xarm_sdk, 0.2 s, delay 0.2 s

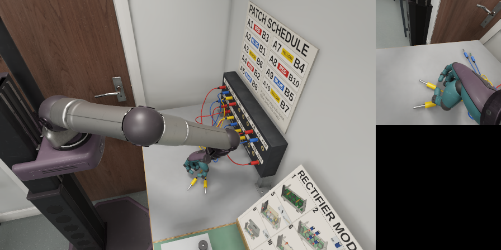R 484 -117 36, -12 -26 -96, -69 71 -11, 8, tips 17 31 106, 18 64 108, 7 44 75, -10 40 66, -21 39 60. Base. Camera 346 -642 836, 15 71 -69, 98 -22 -1
arm.set_servo_cartesian([483.5, -117.4, 36.2, -173.7, -15.5, -137.4])
arm.set_gripper_position(72)
arm.move_thumb(17.3, 30.5, 106.0)
arm.move_index(17.9, 63.5, 107.5)
arm.move_middle(6.5, 43.7, 74.5)
arm.move_ring(-9.7, 39.7, 65.7)
arm.move_little(-21.2, 39.2, 59.6)
base.move(0.0, 0.0, 0.0)

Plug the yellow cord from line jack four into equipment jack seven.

arm.set_servo_cartesian([476.2, -122.8, 8.5, -174.6, -15.6, -136.1])
arm.move_thumb(17.2, 30.4, 106.0)
arm.move_index(17.9, 63.3, 107.5)
arm.move_middle(6.5, 43.8, 74.7)
arm.move_ring(-9.8, 39.9, 66.2)
arm.move_little(-21.0, 39.4, 60.1)
